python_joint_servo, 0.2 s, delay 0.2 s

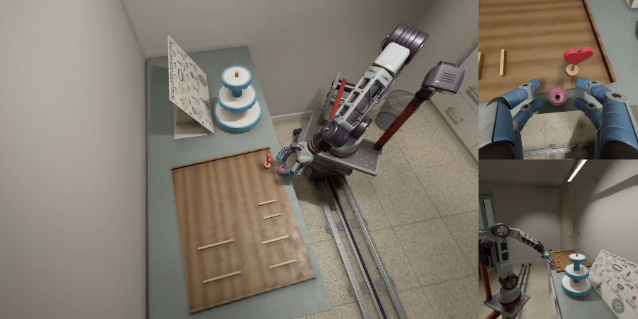R joints 20 -7 133 -48 32 167, 693 -240 63, 30 -53 -79, -87 -50 1, 54, tips 18 -35 146, 18 35 147, -18 35 147, -18 -35 147. Torso joints 207. Base. Camera 1236 -211 1001, -46 -20 -87, -39 92 -1
arm.servo_j([0.346, -0.117, 2.326, -0.834, 0.566, 2.908])
arm.gripper.move(0.054)
arm.move_thumb(0.018, -0.035, 0.146)
arm.move_index(0.018, 0.035, 0.147)
arm.move_middle(-0.018, 0.035, 0.147)
arm.move_ring(-0.018, -0.035, 0.147)
torso.move(0.207)
base.move(0.000, 0.000, 0.000)

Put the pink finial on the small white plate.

arm.servo_j([0.376, -0.059, 2.333, -0.915, 0.505, 2.980])
